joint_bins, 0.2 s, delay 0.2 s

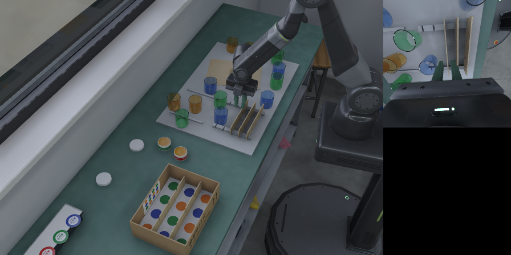R joints -6 40 103 1 36 105, 479 -17 932, 0 1 -100, -99 17 0, 18. Torso joints 535. Base. Camera 311 1194 2066, 20 -66 -72, -96 -28 -1

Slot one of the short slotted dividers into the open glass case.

129 130 129 128 126 127 41 128 128 128 128
